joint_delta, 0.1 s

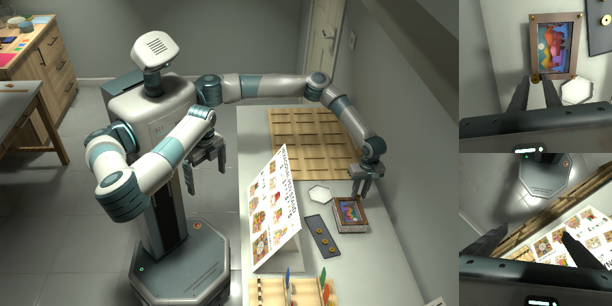R joints 113 22 -83 132 -64 88 -69, 359 -45 336, 0 0 -100, 0 100 0, 128. L joints 92 52 -109 72 97 -74 161, 682 482 81, 0 0 -100, -62 -78 0, 29. Torso joints 740. Base. Camera 1036 -586 1227, -54 52 -67, 71 71 -3

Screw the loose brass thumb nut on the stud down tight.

L497501506501497496386484 B500500500
